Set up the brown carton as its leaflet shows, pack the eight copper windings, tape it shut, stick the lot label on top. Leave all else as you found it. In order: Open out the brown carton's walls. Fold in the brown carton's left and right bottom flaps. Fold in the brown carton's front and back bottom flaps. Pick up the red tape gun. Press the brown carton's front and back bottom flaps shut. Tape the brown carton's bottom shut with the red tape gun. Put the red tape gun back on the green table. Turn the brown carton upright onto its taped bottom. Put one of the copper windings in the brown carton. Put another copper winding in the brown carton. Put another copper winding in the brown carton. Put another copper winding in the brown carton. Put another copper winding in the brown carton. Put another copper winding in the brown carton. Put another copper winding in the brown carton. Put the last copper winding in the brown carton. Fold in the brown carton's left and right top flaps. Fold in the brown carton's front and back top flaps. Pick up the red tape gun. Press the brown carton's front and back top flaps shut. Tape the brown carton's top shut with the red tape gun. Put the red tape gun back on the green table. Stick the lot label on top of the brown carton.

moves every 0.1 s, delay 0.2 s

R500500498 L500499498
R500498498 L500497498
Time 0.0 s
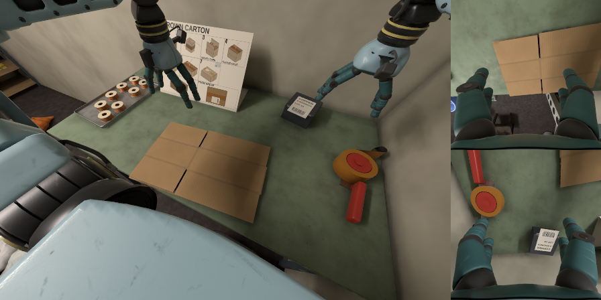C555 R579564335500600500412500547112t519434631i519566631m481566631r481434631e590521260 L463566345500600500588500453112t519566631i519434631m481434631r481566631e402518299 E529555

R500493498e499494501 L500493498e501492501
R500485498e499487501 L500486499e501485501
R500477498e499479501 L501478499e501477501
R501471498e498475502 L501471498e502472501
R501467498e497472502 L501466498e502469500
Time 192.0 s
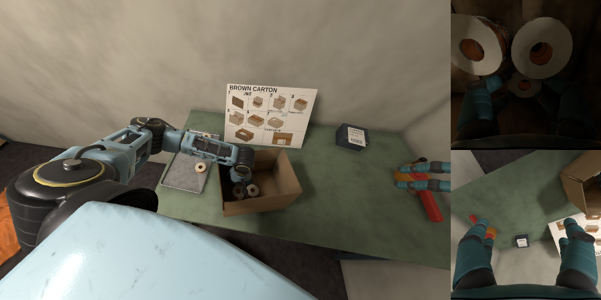C555 R609576279507596527412494546112t518434631i519567631m481566631r481434631e620541192 L514662323498599510401500486029t519521629i519476630m481479629r481517629e442586324 E529554

Lt500489497i500521493m500517494r500481492
Lt500499500i500499500m500499500r500499500
L498500500t500502500i500498500m500498500r500502500
L498499500t500504500i500496500m500496500r500504500
Lt500512501i500491501m500490501r500515501
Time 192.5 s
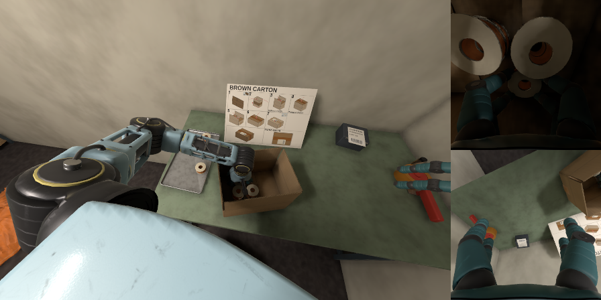C555 R609576280507596527412494546112t518434631i519567631m481566631r481434631e620541192 L514662323498599510401500486032t519522629i519474630m481477629r481518630e442586324 E529554

L499493499t499518502i500485501m500484501r500522501
L499471499t499514501i500488500m500484501r500522500e498487507
L499445499500499500500t499507501i500494500m500491501r500511500e495478511
L499426500i500499500r500503500e494471513
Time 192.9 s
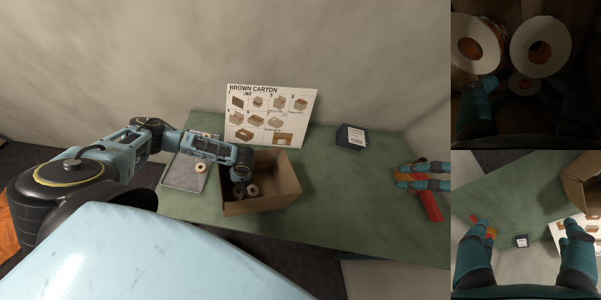C555 R609576279507596527412494546112t518434631i519567631m481566631r481434631e620541192 L514661323498599510401500486056t519535630i519464631m481466630r481533631e441585324 E529554

L499419500
L499417500m500501500
L496418500500501501500
L483426506499503501500
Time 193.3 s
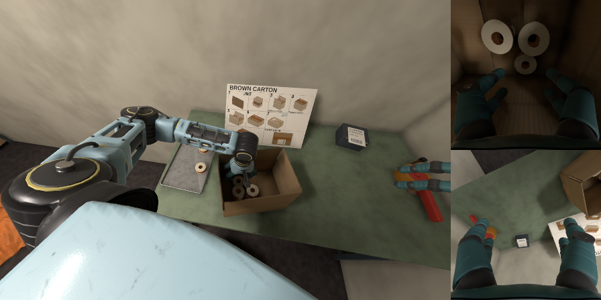C555 R609576279507596527412494546112t518434631i519567631m481566631r481434631e620541192 L514641323499599511401501485063t518539631i519460631m481460631r481540631e439577327 E529554

L466438513498506501500r500499500
L446460521496509501500
L432479527495512501500
L423493530495513501500
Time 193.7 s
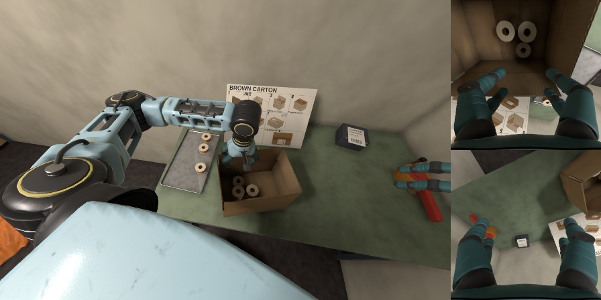C555 R609576279507596527412493546112t518434631i519567631m481566631r481434631e620541192 L508614326499600510401500489062t518539631i519461631m481461631r481539631e429566329 E529554

L422500531495513501500
L427513529496513501500
L437528525496512501500
L457549517497509501500
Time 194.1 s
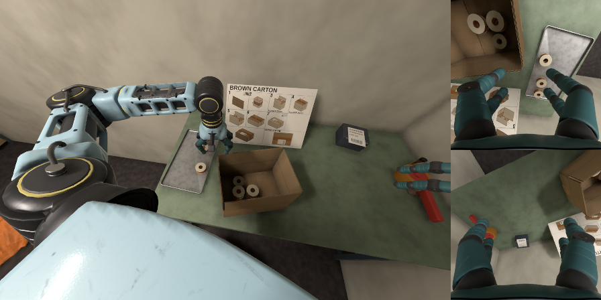C555 R609576279507596527412494546112t518434631i519567631m481566631r481434631e621541192 L484612335500600504400500504062t518539631i519461631m481461631r481539631e407559317 E529554

L476566509
L491577503499503501500
L497580499500502500500
L500576498e514521509
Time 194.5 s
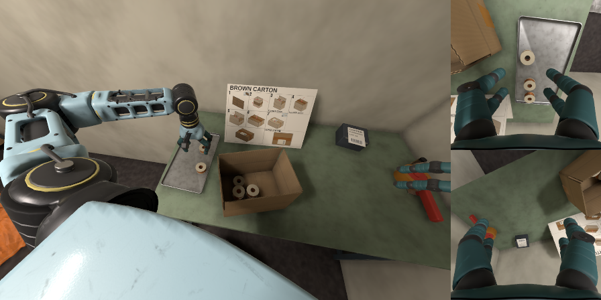C555 R609576280507596527412494546112t518434631i519567631m481566631r481434631e621541192 L470629342500600500401500514062t518539631i519461631m481461631r481539631e402560312 E529554

L499567497e515521508
L500544498
L500523498
hold
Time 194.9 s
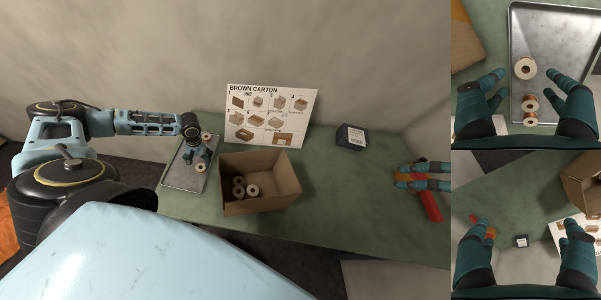C555 R609576279507596527412494546112t518434631i519567631m481566631r481434631e620541192 L469653341500600499401500515062t518539631i519461631m481461631r481539631e406567314 E529554

hold
hold
hold
L500507499t500495500i500505500m500505500r500495500
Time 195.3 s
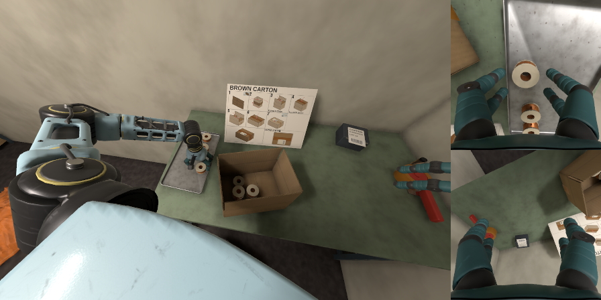C555 R609576280507596527412494546112t518434631i519567631m481566631r481434631e620541192 L470657341500600500401500515062t518539631i519461631m481461631r481539631e406568315 E529554

L500514499
L500520500t500495500i500505500m500505500r500495500
L500521500t500495500i500505500m500505500r500495500
L499515500t500495500i500505500m500505500r500495500
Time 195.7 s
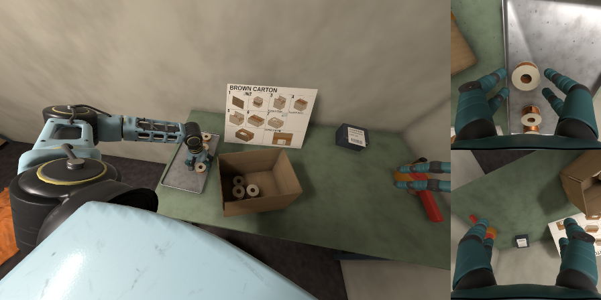C555 R609576280507596527412494546112t518434631i519567631m481566631r481434631e620541192 L470661341500600500401500515054t518535631i519465631m481465631r481535631e408569315 E529554

Lt500495500i500505500m500505500r500495500
Lt500495500i500504501m500505500r500495500
Lt501500500i500504501m500505500r500495500
Lt500501500i500504501m500505500r500495500
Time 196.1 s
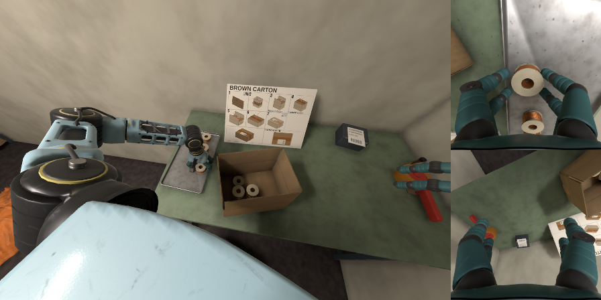C554 R609576280507596527412494546112t518434631i519567631m481566631r481434631e620541193 L470663342501600500401501515046t518529631i519468630m481470631r481530631e408571316 E529554

Li500504501m500505500r500495500
Lm500505500r500495500
L497505499m500505500r500495500
Li500500501m500505500r500501500
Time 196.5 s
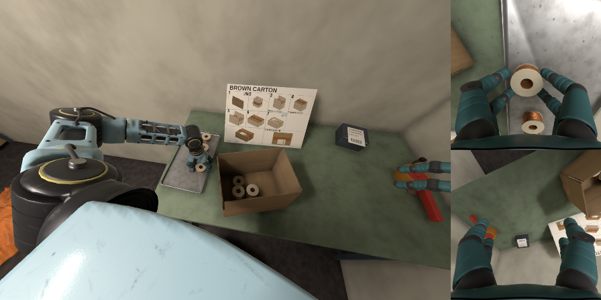C554 R609576280507596527412494546112t518434631i519567631m481566631r481434631e620541192 L470663342502600499401502515046t519530631i519468630m481475631r481525631e408570316 E529554

L497501499m500505500
L497477499t500499500i500500501m500501500r500499500
L497449500t500492499i500512499m500511497r500487497
L499424500t500481495i500528492m500525489r500471489
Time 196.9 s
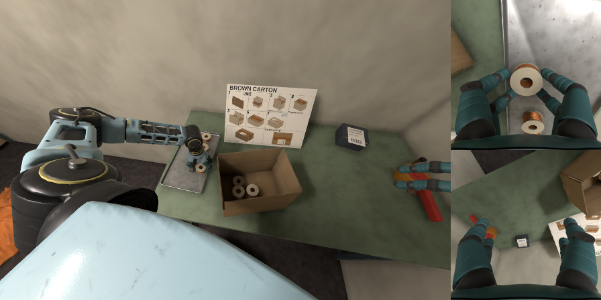C555 R609576280507596527412494546112t518434631i519567631m481566631r481434631e620541192 L470662341501600499401501515047t518530631i519468631m481479631r481525631e408570315 E529554

L499414499501499501500t500471488i500542481m500538477r500459477
L500412498t500472488i500539479m500535477r500463477
L502413498500498501500t500504505i500494506m500494506r500506506
L515420496500497501500t500508507i500489510r500506506
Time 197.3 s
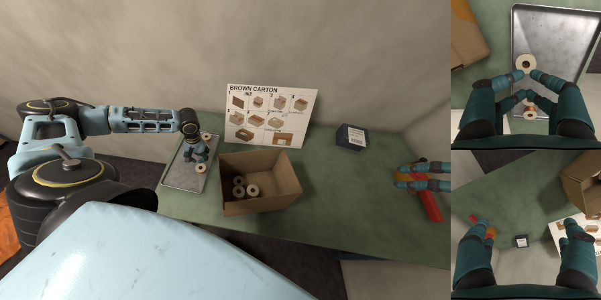C555 R609576279507596527412494546112t518434631i519567631m481566631r481434631e620541192 L470636342500600501401500514000t518508624i519498622m481495625r481505625e402560312 E529554

L530431492501495500500t500506506m500495505r500505505
L552454487502493500500t500499502i500497504m500500502r500500502e537506532
L569475483502492500500t500496500i500503501m500504501r500497501
L581490481503491501500t500494500i500505500r500495500
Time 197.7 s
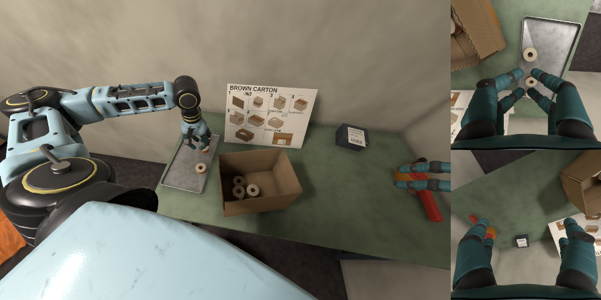C555 R609576280507596527412494546112t518434631i519567631m481566631r481434631e621541192 L478612340500600503400500509011t518515631i519488631m481490631r481510631e405558316 E529554

L585497480503491500500t500494500i500505500m500504500r500495500
L585498479504491500500t500495500i500505500
L584500478504490499500t500495500i500504500
L583502478504490499500t500489494i500517491m500519490r500482490e588508510
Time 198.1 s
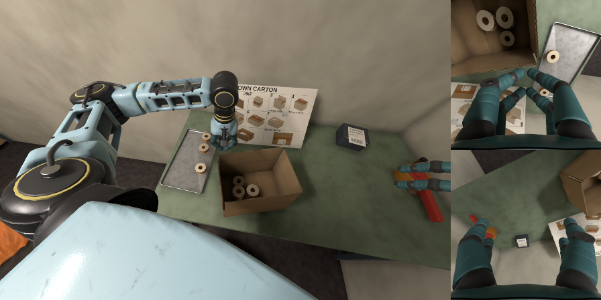C555 R609576280507596527412494547112t518434631i519567631m481566631r481434631e620541192 L502610335499600505400499500000t518509631i519492631m481493632r481507632e423562327 E529554

L579509479504491498500t500479487i500531479m500533478r500467478e582506501
L563530484503493498500t500484491i500525485m500527484r500474484e564512494
L543553489t500491496i500515492m500516491r500484491e540521490
L521573494501498498500t500499499i500504498m500506497r500494497e519530488
